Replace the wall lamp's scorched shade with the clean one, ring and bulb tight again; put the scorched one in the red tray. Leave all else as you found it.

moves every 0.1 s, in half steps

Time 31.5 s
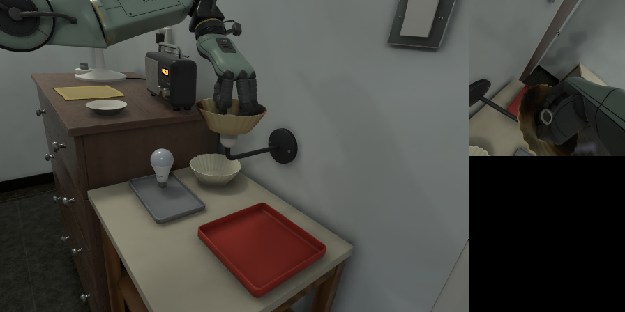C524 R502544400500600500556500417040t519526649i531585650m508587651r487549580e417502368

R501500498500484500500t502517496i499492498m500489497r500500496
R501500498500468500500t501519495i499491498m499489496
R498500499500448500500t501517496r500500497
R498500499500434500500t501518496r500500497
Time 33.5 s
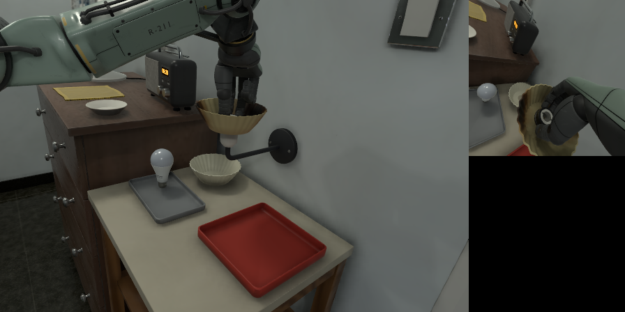C524 R502544400500600500526500596037t521528649i531584649m508585650r487551568e422513340

R504494500500488500500
R504492500500492500500
R504492500500496500500
hold
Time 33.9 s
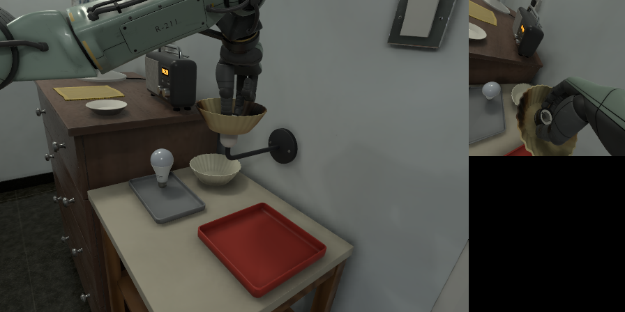C524 R502543400501600500520500598038t520528649i531583649m508585650r487552568e424512340

hold
R504496500502500501500t499523494i499490498m500488496
R504500500t499511497i500495499m500494498
R504506500t501500500i499500500m499500500
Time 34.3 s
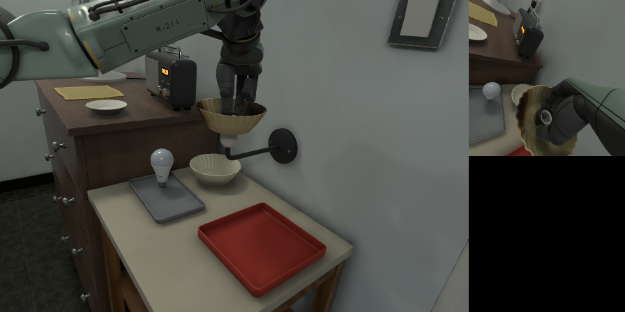C524 R502543400500600500519500598038t520527649i531583649m508585650r487552568e424511340

Rt500499500i499501500m500501500
R503504499499502502500
R503500499499510502500t499500500i500501500m500501500
R501498498500522500500t499499500i500501500m500502500
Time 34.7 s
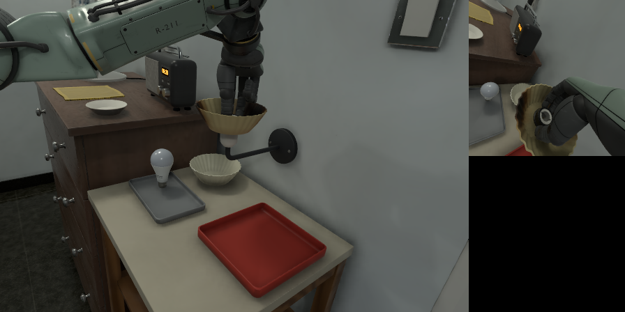C524 R502544399500600500522500598042t521525649i531586650m508587650r487552568e424512340

R498494499500542500500t499497500i500503500m500503500
R497490498500560500500i500503500
R496490500500570500500r500500501
R496492503498574499500r500499503
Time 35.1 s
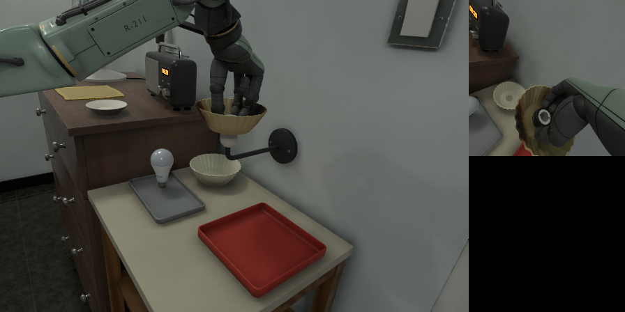C524 R502542399500600500565500576048t520522649i531589650m508589650r487552568e415519341

R499494502498576499500r500498506
R499496502500576500500r500499506
R498500503500574500500t499501500r500499506
R498502503498576499500r500498505
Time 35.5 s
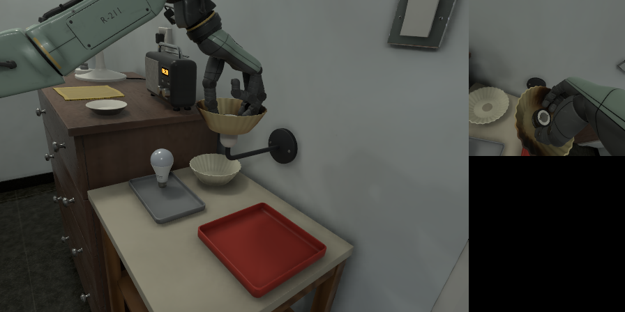C524 R502541399500600501596500528048t520522649i531589650m508589650r487550576e408522345

R500500504497576501500r500498504
R500500504497576501500
R501504503497578501500
R501506503497578501500r500500501
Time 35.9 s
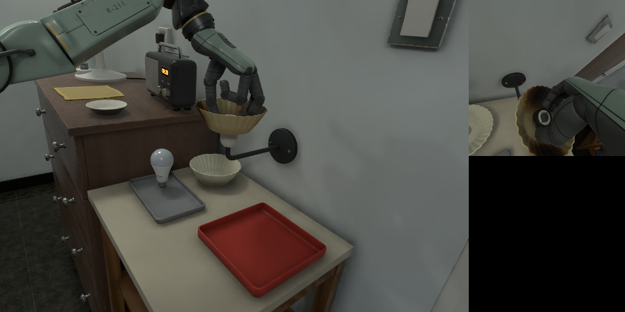C524 R502541400500600501595500470047t519523649i531589650m508589650r487548579e408518354

R501508503497576501500
R501510503498574499500
R502510501498562499500t500503500i500498500m500497500
R503506499497542501500t500507500i500494500m501493500
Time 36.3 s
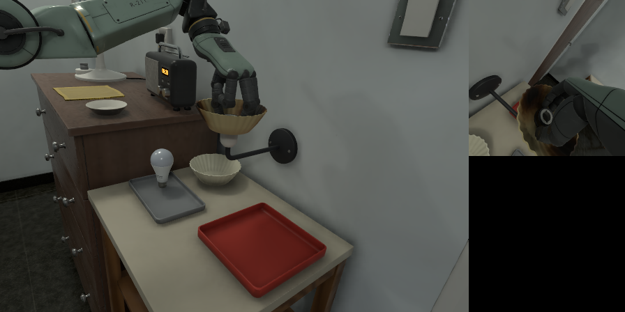C524 R502544400501600500568500427044t519525649i531588650m508588650r487548580e414508364

R501502498499524502500t500510500i500491500m501490500
R500500500500510500500t500502499i500501500m500499499
R500502500500498500500t501511497i499498499m499495497r500501498
R500502500499488502500t502521495i499493498m499490496r500500496
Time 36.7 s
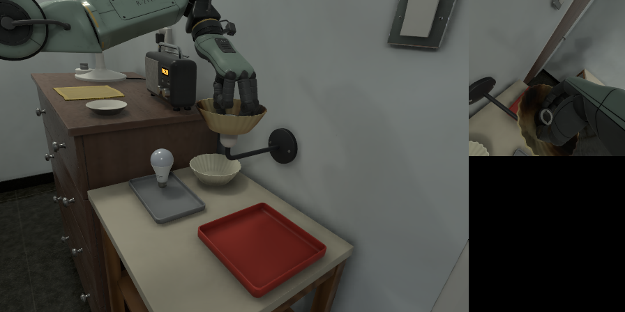C524 R502544400501600500564500423040t519527649i531586650m508586650r487548579e415505366

R501500498500474500500t503525494i499489498m500487496
R501500498500452500500t502524494r500500496
R499500497500434500500t501525493i499489498m500487496r500500497
R500500500502426501500r500500497
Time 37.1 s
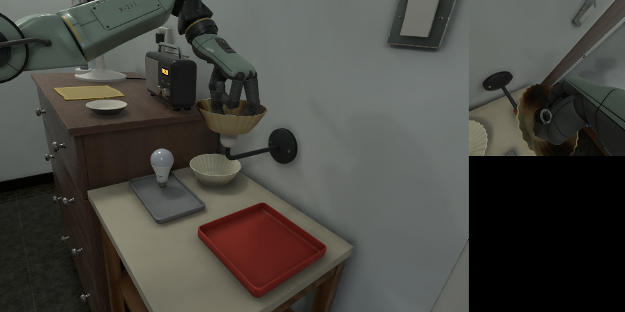C524 R502544400500600499589500454037t527529648i531585650m507584649r487548574e411513360

R500500500502422501500t493525493r500501497
R499502502501420498500
R498502499501420498500t488523494r500501497
R497500494502422501500
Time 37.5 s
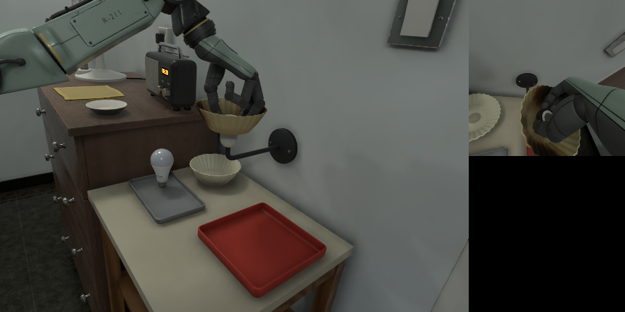C524 R502544401500600500599500511031t531533648i531581649m507585650r487550570e407521350

R498500487502424501500t485519494i499493498m501486496r500501497
R501502487500424500500t491518494m500487496
R504500481500426500500
R506500478502426501500t490517495i499494499m500485496r500501499
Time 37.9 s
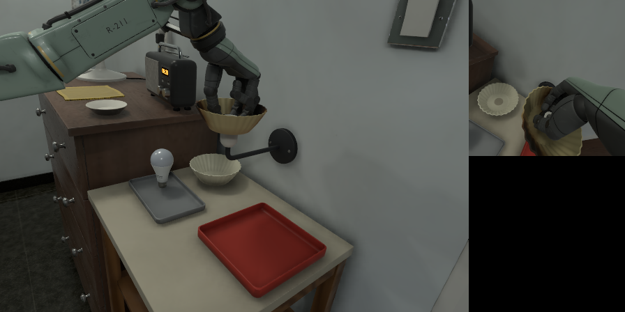C524 R501544402501600500578500563019t536542645i530577648m507584649r487550568e409522343

R510498478501426503500
R511498481501428503500i499493499m501485496
R511498481502430501500
R513496482500440500500t484507498
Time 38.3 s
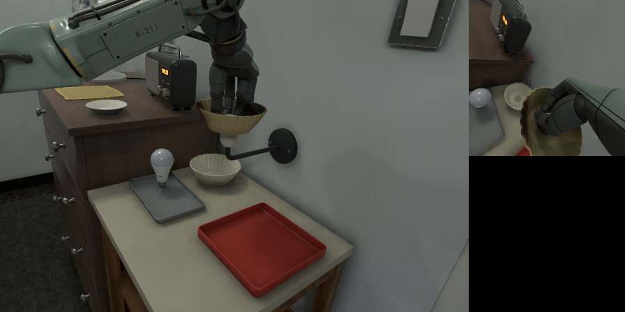C524 R500544402501600500534499594004t539555641i530575649m508581650r487551567e418516341

R515498481499458502500t483499501i500497499m500489497
R517498482501474503500t483491505i500499500m500492498
R517496482499484502500t482487506i501502501m500494499
R517492482499488502500t481484506i501503501m500496499
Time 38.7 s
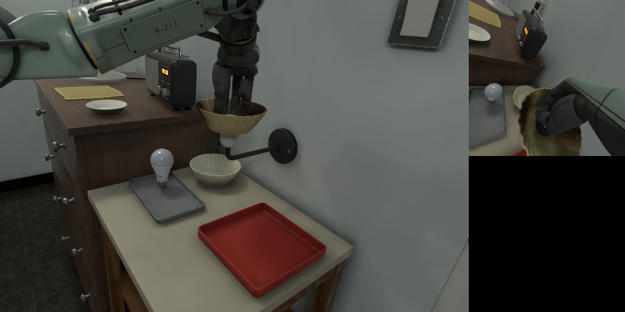C524 R500544402500600500515500599002t539556642i530575649m508579650r487551567e424512341

R516490484500492500500t481482506i501503501m500497499r500500501
R517490482500494500500t481481506i500503500m500498499r500500502
Rt481485505i500499500m500495499r500499503
Rt481487505i500499500m500495499r500499504
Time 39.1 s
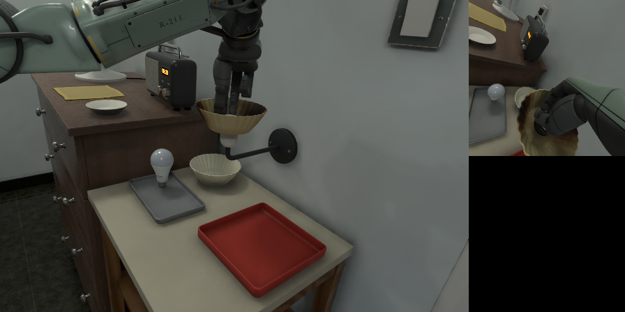C524 R500542401500600501511499599009t538551643i531577649m509581651r487551570e426510341

Rt481487505r500499504
Rr500499504
Rt486486505i500501501m499496499r500499503
Rt486481505i500506501m499501499r500499504
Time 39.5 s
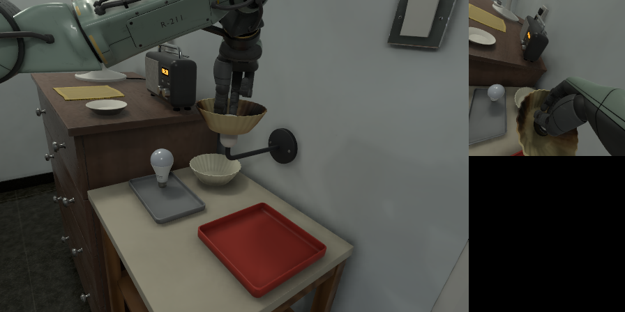C524 R500541401500600501511499599010t539550644i531577650m508580651r487549575e426509341

Rt486474505i500512500m500508499r500499505
Rt485471505i500512500m500510499
Rt483473504i500508500r500500503
Rt485482501r500500501
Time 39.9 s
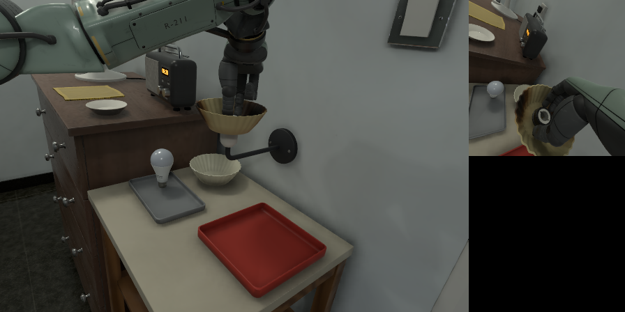C524 R503543399500600500512500599051t523520649i531590650m508590650r487548580e427509341

R498502503t492495500
R494498506t497503500
R496496503t501505500
R501492498
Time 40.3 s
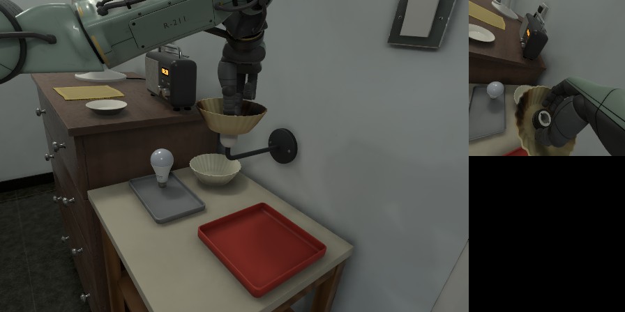C524 R502542400500600500511500599051t519520649i531590650m508591650r487548580e426509341

R502486497
R502482497
R500484500
hold
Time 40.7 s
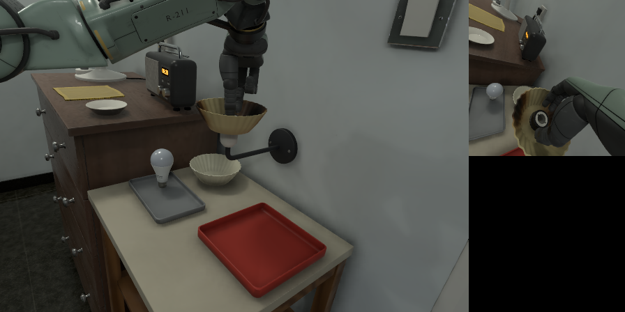C524 R502539400500600500511500599050t519521649i531590650m508591650r487548580e427508341

hold
hold
R501508498t500501500m500499500
R500516496
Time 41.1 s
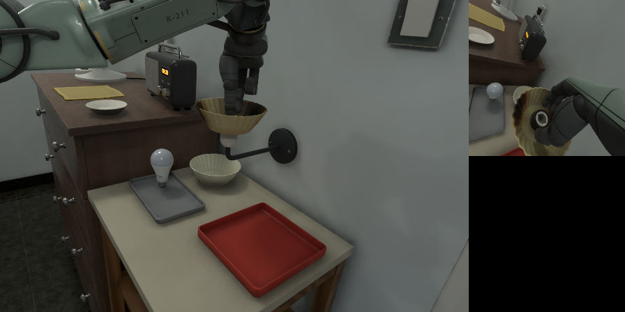C524 R502540399500600500511500599050t519521649i531590650m508590650r487548580e427508341

R499520497
R500518500
R500512500
R500508500
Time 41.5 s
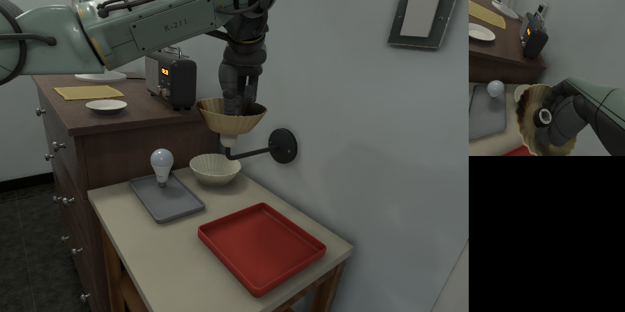C524 R502543399500600500511500599049t519522649i531590650m508590650r487548580e426509341

hold
hold
Rt500502500i500498500m500498500
Rt500506500i500494500m500494500
Rt500509500i500491500m500491500
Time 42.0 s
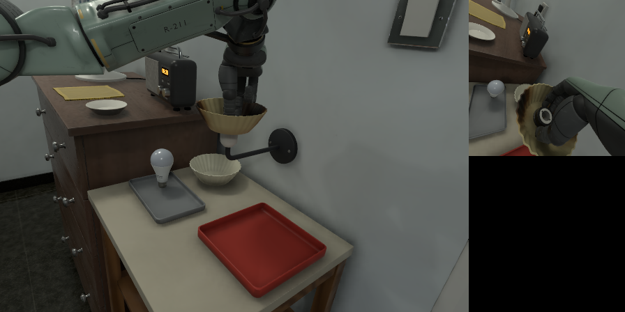C524 R502544399500600500511500599042t519525649i531587650m508586650r487548580e426510340

Rt500510500i500494500m500495500
Rt500504499i500497499m500498499
Rt501513496i499493498m500494497r500500497
Rt502523494i499488497m499489496r500500496
Rt502525493i498486497m499487496
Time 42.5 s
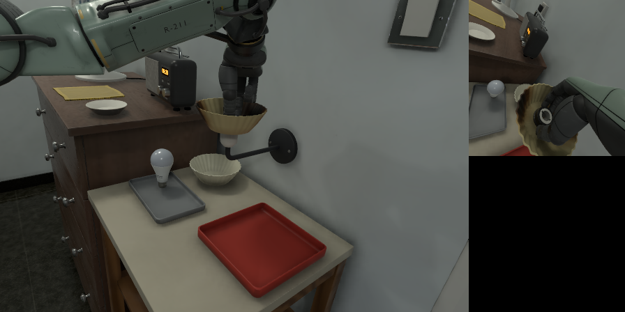C524 R502544399500600500511500599038t520528648i531585650m508585650r487549577e426510340

Rt502525493i498486497r500500497
Rr500500497
Rr500500497
R500496500r500501497
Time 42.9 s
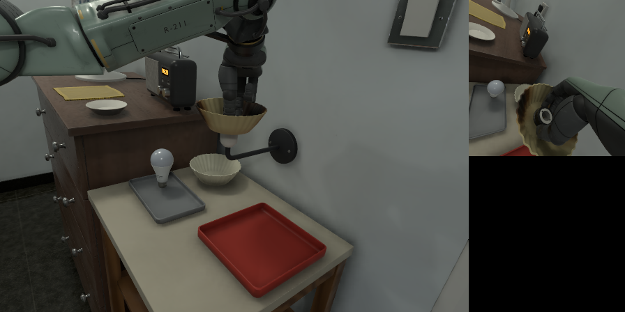C524 R502544399500600500511500599038t519528648i531585650m507584650r487549573e426510340

R500494500r500501497
R502490501
R500488500r500501497
R500488500
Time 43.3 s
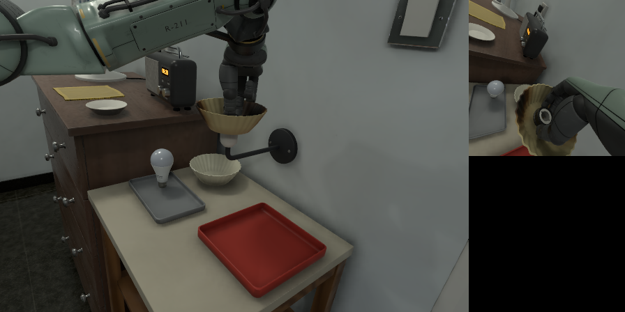C524 R503543399500600500511500599037t519528648i531585650m507584650r487550570e426509341

hold
Rr500502499
hold
hold
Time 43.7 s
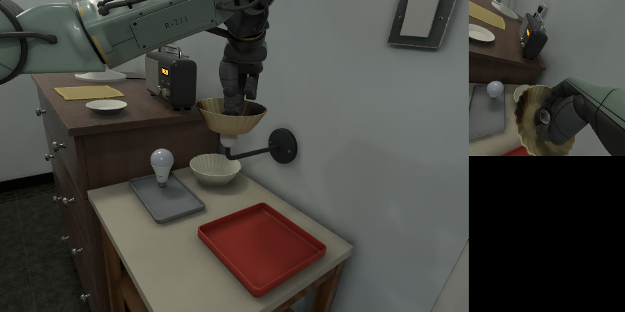C524 R503542399500600500511500599037t519528648i531585650m507584650r487552568e427509341

hold
R500474500500502500500
R497446498500506500500
R483424490500512500500
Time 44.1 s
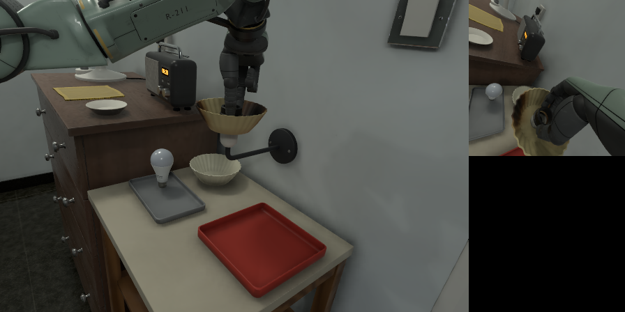C524 R503538399500600500513500599037t519528648i531585650m507584650r487552568e427508341

R464418478500518500500
R446434465500520500500
R432458457499520502500
R424488451499520502500
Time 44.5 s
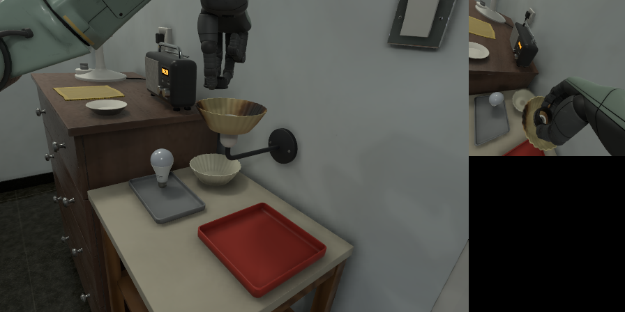C524 R491522392501600500528499596037t519528648i531585650m507584650r487552568e421515338

R422516442499522502500
R429546439500522504500
R440572443500522504500
R457590450499522502500
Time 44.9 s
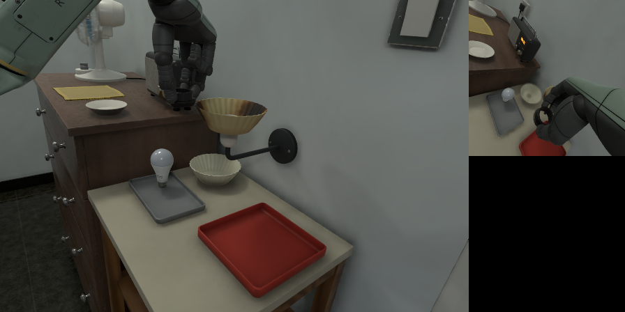C524 R478528381501600501541499591037t519528648i531585650m507584650r487552568e404528330

R472600457497522501500
R480602461499520502500
R482604467499518502500
R486606472498518499500
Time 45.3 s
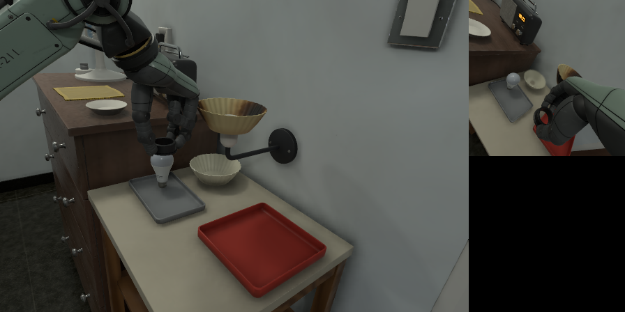C524 R471553371499600500557500582037t519528648i531585650m507584650r487552568e386536323

R489608475498520499500
R491608479500520500500
R493608484501518498500
R493608487499518497500
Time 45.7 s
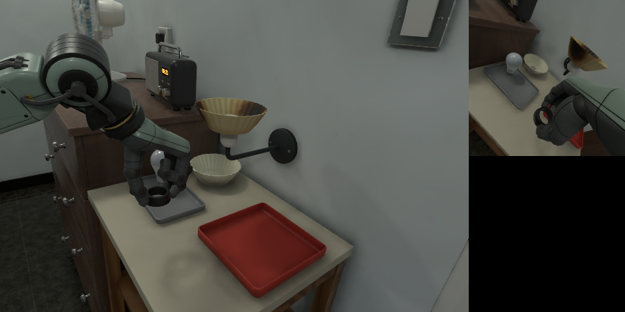C524 R470574367499600500567500574037t519528648i531585650m507584650r487552568e372540320

R495606493498518499500t501525494i498486497
R497592496501516498500
R500570500501510498500
R500548500
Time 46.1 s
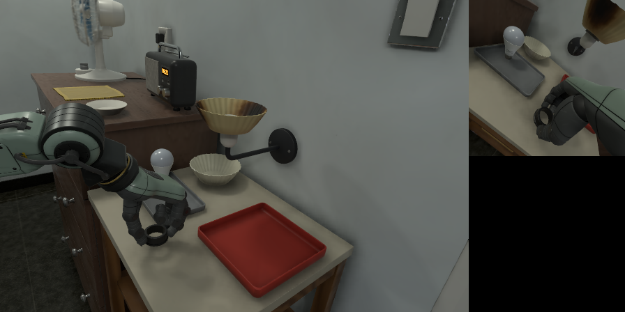C524 R469597365499600500576500565037t518528649i530585650m507584650r487552568e366540318

R500530500
R500516500
R500508500t503524494m501488496
Rt501512498i499494499m500494499
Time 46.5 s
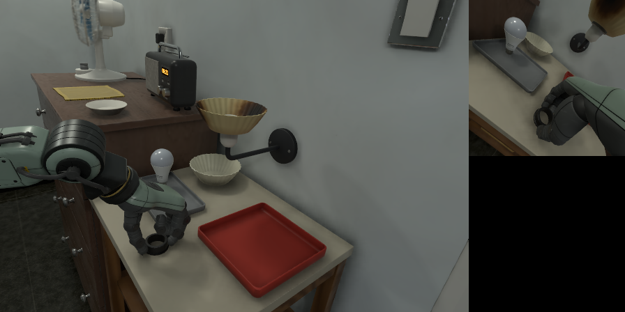C524 R469601365500600500576500565038t518528649i530584650m508584650r487552568e366540318

Rt500501500i500501500m499500500
Rt500499500m499500500
R500504500i500501500m500501500
Rt500499500
Rt500499500i500502500m500502500
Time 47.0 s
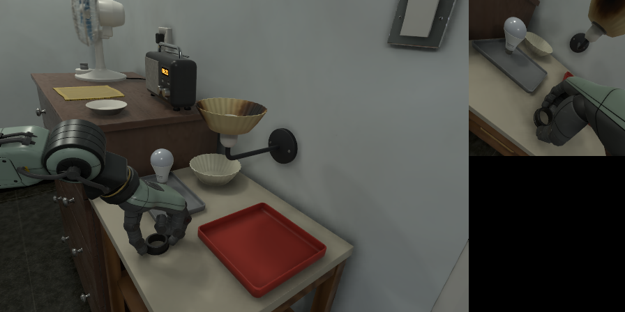C524 R469601365500600500576500565041t518526649i531586650m507586650r487552568e366540318

Rt500494500i500505500m500506500r500499501
Rt501494500i500506500m501506500r500498505
Rt501494500m501505500r500497508
Rt502496500i500504500m501503500r500497508
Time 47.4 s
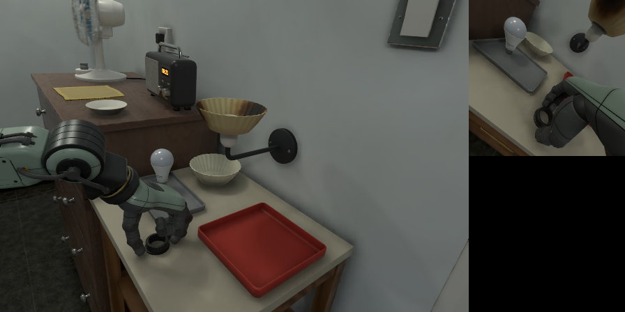C524 R469601365500600500576500565051t519521648i531591650m508592650r487549574e366540318

Rr500499506
Rr500500504
Rt501501500i500499500m500499500
Rt500505500i500498500m500498500
Rt501511499i500495499m500495499r500500497
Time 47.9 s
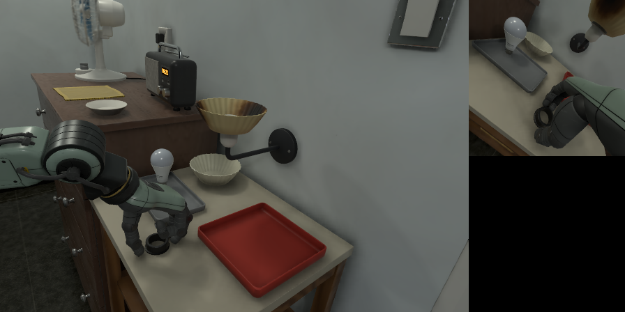C524 R469601365500600500576500565053t519520648i531592650m508592650r487549579e366540318

R498488499t501516498i499492499m500493498
R500462500501500498500t501514498i499493499m500494499r500500496
R501432503504502493500t500504500i500497500m500497500r500500497
R499408502508502491500t499495501i501501501m500501501r500500497
